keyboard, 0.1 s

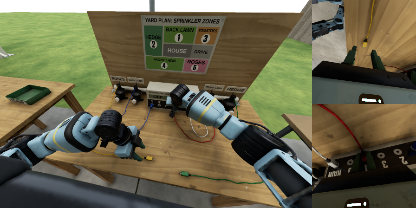R 117 487 467, 4 91 41, -99 -4 16, 15. L -66 466 183, 40 92 -7, 15 1 99, 44. Base. Camera 544, 0 69 72, 100 0 0

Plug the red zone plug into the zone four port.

R> x15 L> f1
